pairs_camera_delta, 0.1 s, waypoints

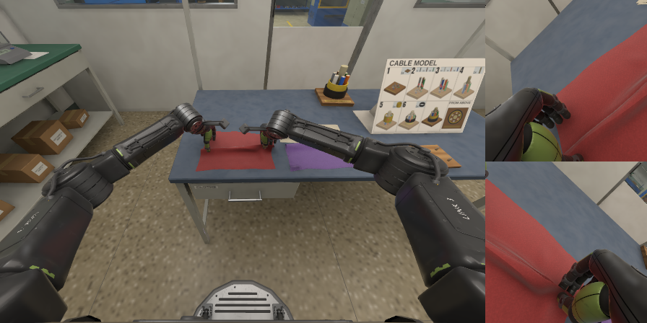R 88 -62 713, 1 63 78, -5 -78 62, 0, tips 16 45 121, 21 59 125, 4 60 124, -13 56 122, -28 57 109. L -131 -74 724, 0 66 75, -11 75 -66, 52, tips 15 -14 125, 21 -81 126, 4 -81 125, -13 -81 122, -28 -84 110. Base. Head 0 48. Camera 1319, 0 -67 -74

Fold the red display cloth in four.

R: position x=+0 y=+0 z=-1 rotation rx=-0.3 ry=+0.3 rz=+0.1 thumb thumb_x=+1 thumb_y=+13 thumb_z=-6 index index_x=+0 index_y=-10 index_z=-3 middle middle_x=+0 middle_y=-5 middle_z=-2 ring ring_x=+0 ring_y=+1 ring_z=+0 little little_x=+0 little_y=+0 little_z=+0 | L: position x=+0 y=+5 z=+6 rotation rx=+1.2 ry=+0.0 rz=+0.0 grip=+6 thumb thumb_x=+0 thumb_y=+3 thumb_z=+0 index index_x=+0 index_y=-3 index_z=+0 middle middle_x=+0 middle_y=-2 middle_z=+0 ring ring_x=+0 ring_y=-3 ring_z=+0 little little_x=+0 little_y=-1 little_z=+0 | base forward=+0 left=+0 turn_left=+0.0
